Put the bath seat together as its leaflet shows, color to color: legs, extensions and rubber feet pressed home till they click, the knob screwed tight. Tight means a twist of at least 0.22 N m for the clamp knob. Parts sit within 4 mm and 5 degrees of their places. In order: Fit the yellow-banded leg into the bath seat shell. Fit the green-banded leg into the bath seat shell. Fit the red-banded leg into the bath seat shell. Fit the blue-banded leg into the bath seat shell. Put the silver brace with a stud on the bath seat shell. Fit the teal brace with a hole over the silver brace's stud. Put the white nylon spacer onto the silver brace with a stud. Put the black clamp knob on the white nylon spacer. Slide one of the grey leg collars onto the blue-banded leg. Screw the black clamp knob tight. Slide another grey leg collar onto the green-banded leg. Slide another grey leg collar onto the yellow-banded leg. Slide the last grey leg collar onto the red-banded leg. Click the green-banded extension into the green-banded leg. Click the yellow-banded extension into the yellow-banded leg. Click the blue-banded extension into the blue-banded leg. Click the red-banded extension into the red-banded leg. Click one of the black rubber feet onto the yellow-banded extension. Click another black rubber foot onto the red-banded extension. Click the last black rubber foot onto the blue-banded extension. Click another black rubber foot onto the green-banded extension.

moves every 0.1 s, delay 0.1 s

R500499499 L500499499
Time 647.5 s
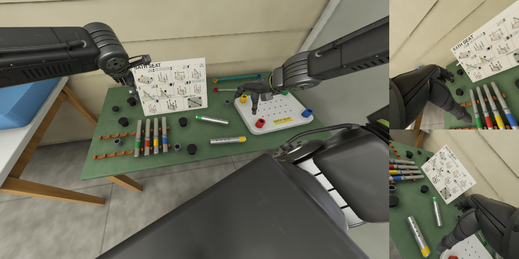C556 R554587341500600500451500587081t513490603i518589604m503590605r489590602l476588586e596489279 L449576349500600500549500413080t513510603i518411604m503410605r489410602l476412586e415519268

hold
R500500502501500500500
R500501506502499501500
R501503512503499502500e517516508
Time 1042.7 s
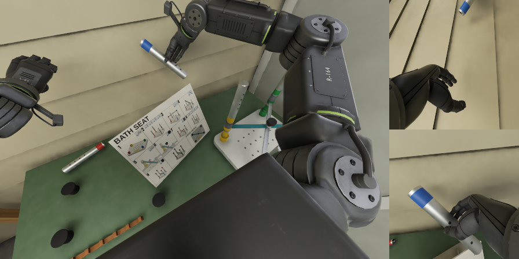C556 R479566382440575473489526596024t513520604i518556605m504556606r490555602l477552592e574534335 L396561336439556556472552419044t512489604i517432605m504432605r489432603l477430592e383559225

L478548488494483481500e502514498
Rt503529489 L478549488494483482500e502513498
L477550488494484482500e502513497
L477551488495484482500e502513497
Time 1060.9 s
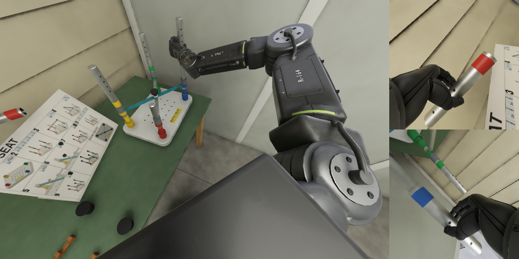C556 R489570419519494598402505519024t513520604i518557605m503556605r490554602l477552592e564540338 L341579310452582530545553428024t512480605i517443605m504444606r489444601l477447592e383561205

hold
hold
R501500499
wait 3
R501509499t501535484i499480492m501488495r500496499
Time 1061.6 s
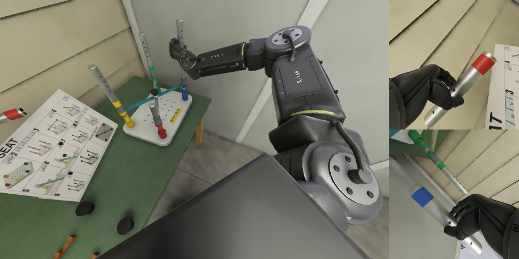C556 R490571419519495598402505519024t513520604i518557605m503556605r490554602l477552592e564540338 L341579310452582530545553428024t512480605i517443605m504444606r489444601l477447592e383561205

R501519499t502537484i499479492 Lt500471489r500505498
R501529499t502538482i499477491m501485494l500498500
R501534499
R501535499
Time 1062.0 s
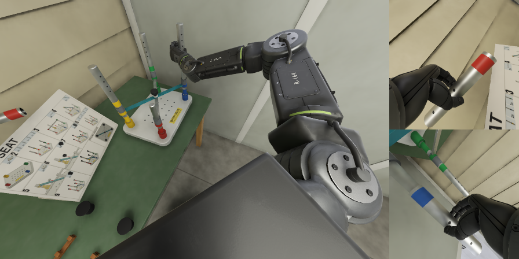C556 R489576419519494598402505519023t514520604i520556605m504556605r489554602l477551592e563545339 L341579310452582530545553428024t512480605i517443605m504444606r489444601l477447592e383561205

R501534499e489518502
R501528499
R501521499
R502516499
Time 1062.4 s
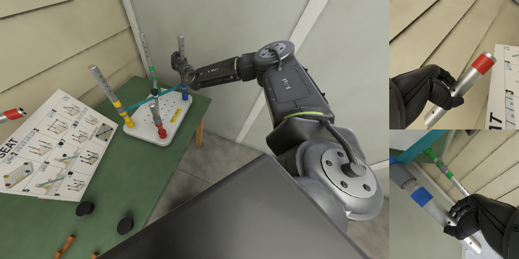C556 R489586419519494598402505519023t514520604i521556605m504556606r489554602l477550592e561550339 L341580310452582530545553428024t512480605i517443605m504444606r489444601l477447592e383561205

R502513499 Lr500504499
R502512499
R502514499
R502514500
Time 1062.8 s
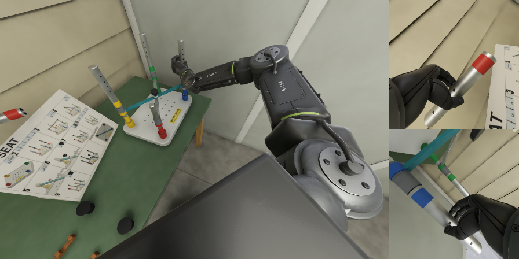C555 R489589420519494598402504519023t511520604i521556605m504556606r489554602l477550592e560552340 L341580311452582530545553429024t512480605i517443605m504444606r489444601l477447592e383561206

Rt508538482i495477491m501487495r500496499
Rt507520490i496486495m500492498r500498500l500498500
Rt504513494i498491497m500492498l500496500
Rt502486508i501509505m499501502r500501501l500499500
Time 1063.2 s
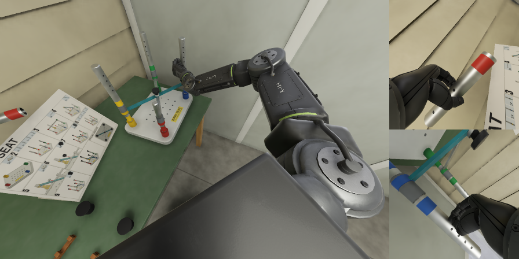C556 R489593419519495598402505519000t510543597i517541601m504548604r489549601l477549592e560553339 L341580310452582530545553428024t512480605i517443605m504444606r489444601l477447592e383561205

Rt503490507i501505504m500497501r500498501l500495500
Rt503492506i501503503m500497501r500497501
Rt503498503i501500502m500495500r500496501
Rt501503501i500498501m500496500r500495500l500499500
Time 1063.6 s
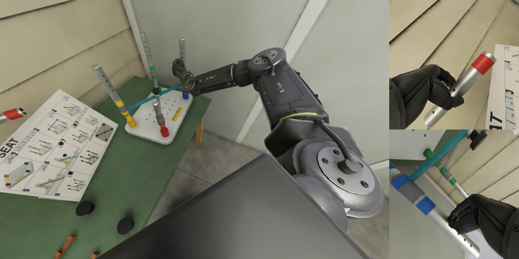C556 R489592419519495598402505519000t511534604i517543605m503545605r489547602l477544592e560553340 L341580310452582530545553429024t512480605i517443605m504444606r489444601l477447592e383561206

R501500500t503515494i500494497m500496498r500495500
Rt505529485i498485493m501491496
Rt507538475i498479488m501488493
Rt507534478i497480490
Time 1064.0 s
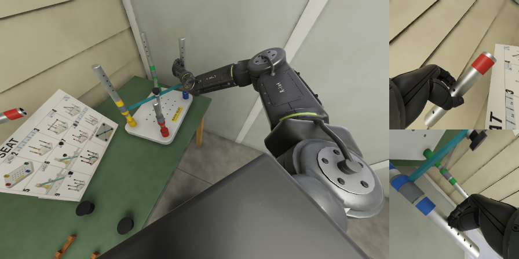C556 R489592419519494598402505519000t511540603i519541605m504543605r489542602l477544592e559553340 L341580311452582530545553428024t512480605i517443605m504444606r489444601l477447592e383561205

Rt506529479i497482490m500489494
R503500500t505522486i499487494m500491496
R503502502t503515491i500492496m499494497
R503503503t501506496i501496499m498496499
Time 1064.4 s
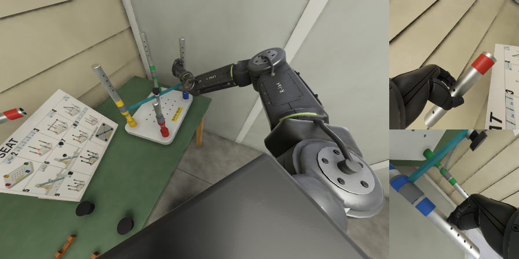C556 R489593419519495598402505519000t510542602i517540605m503544605r489542602l477544592e560553339 L341580310452582530545553428024t512480605i517443605m504444606r489444601l477447592e383561205

Rt501497500i501501501m501499500
Rt499492503i499504502
Rt499495502m501499500
Rt499496501
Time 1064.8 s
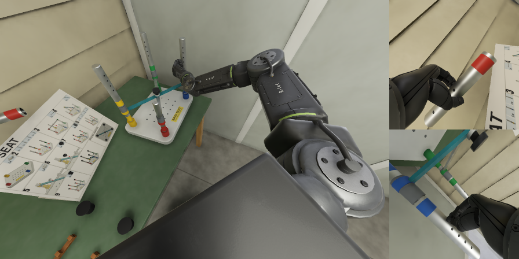C556 R489593420519494598402505519000t511543601i519540605m503542605r489542602l477544592e559554340 L341580311452582530545553429024t512480605i517443605m504444606r489444601l477447592e383561206

hold
Ri501501501
Rt498496501
hold
R503501502i501502501
R503504502
R503505501t497496501
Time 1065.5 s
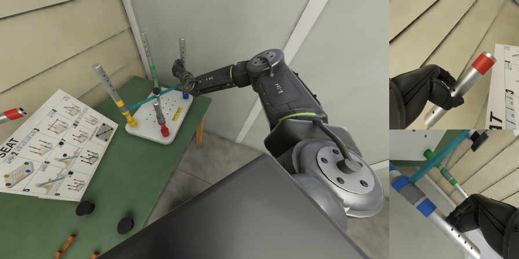C556 R489594420518494598402505519000t512543600i520540605m503542605r489542602l477544592e559554340 L341580311452582530545553429024t512480605i517443605m504444606r489444601l477447592e383561206

Ri501502501
hold
Rt497496501
Ri501502501
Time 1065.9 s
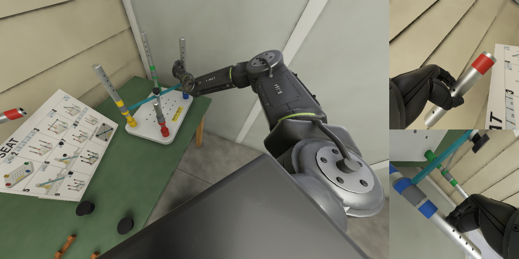C556 R489595419518494598402505519000t512542600i521540605m503542605r489542602l477544592e559554340 L341580310452582530546553429024t512480605i517443605m504444606r489444601l477447592e383561206

hold
Rt497496501
hold
Rt497496500m501499499
Ri501502501
R503498502t496496501
R503497502t496496501m500499500
hold
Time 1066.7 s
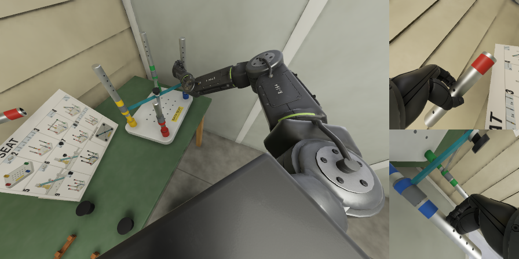C556 R489595420518495598402505519000t512541599i521541605m503541605r489542602l477544592e559554340 L341580310452582530545553429024t512480605i517443605m504444606r489444601l477447592e383561205

Ri501503501
R503498501
hold
hold
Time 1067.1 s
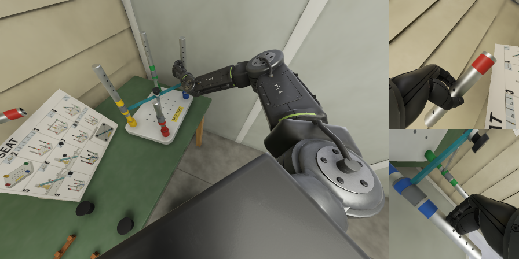C556 R489594419519495598402506519000t512541599i521542605m503541605r489542602l477544592e559554339 L341580310452582530545553428024t512480605i517443605m504444606r489444601l477447592e383561205

hold
R502501501
R502504501i501501500
R502507501
R502510501
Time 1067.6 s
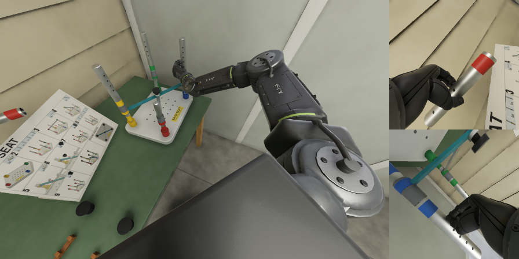C556 R489595420519494598402505519000t512540599i522542605m503541605r489542602l477544592e559555340 L341580310452582530545553429024t512480605i517443605m504444606r489444601l477447592e383561205

R502511501
R503510501i500501501
R503507501
hold
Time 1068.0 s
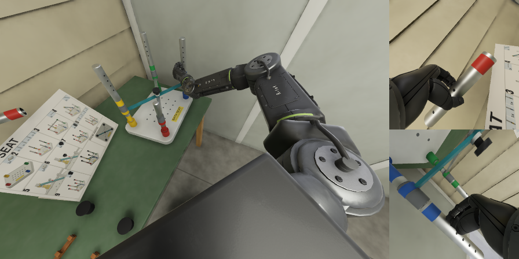C556 R489598420519494598402505519000t512540599i522542605m503541605r489542602l477544592e558557340 L341580311452582530545553429024t512480605i517443605m504444606r489444601l477447592e383561206

Rt495498501
hold
hold
hold
R502503501
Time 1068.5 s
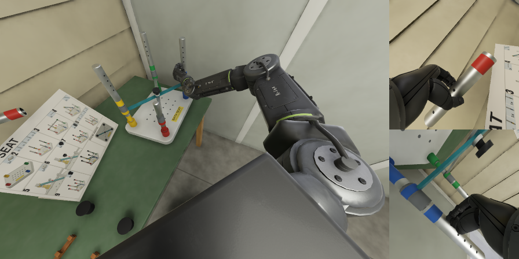C556 R490598420519494598402505519000t512541600i521542606m503541605r489542602l477544592e558557340 L341580311452582530545553429024t512480605i517443605m504444606r489444601l477447592e383561206

R502505501i499500500
Ri499500500
Ri500499500
Ri501500500
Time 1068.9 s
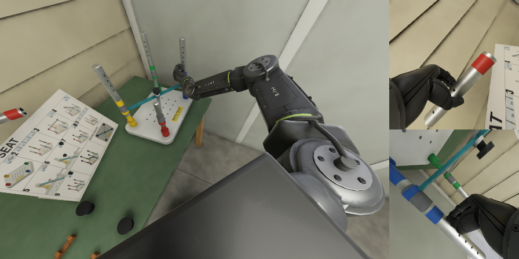C556 R490599420519494598402505519000t512541600i521542606m503541605r489542602l477544592e558558340 L341580311452582530545553429024t512480605i517443605m504444606r489444601l477447592e383561206

hold
hold
R502503501
R502505501
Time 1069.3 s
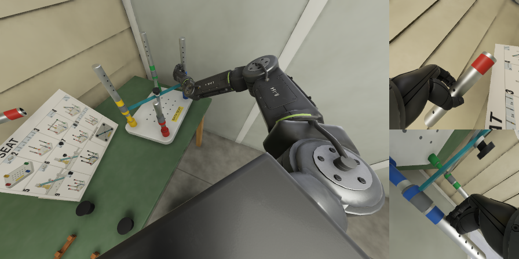C556 R490600420519494598402505519000t512540600i521542605m503541605r489542602l477544592e558558339 L341580311452582530545553429024t512480605i517443605m504444606r489444601l477447592e383561206

hold
hold
R502502501
hold
